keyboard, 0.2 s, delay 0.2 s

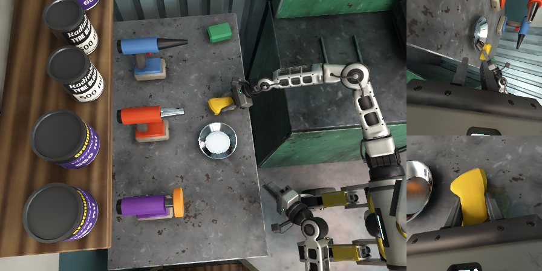R 74 1118 473, -71 68 -15, -21 -1 98, 40. L 211 1018 132, -55 47 69, -15 -87 47, 25. Camera 1139, -1 96 29, 100 1 0

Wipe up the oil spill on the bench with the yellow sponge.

R> w28 x3
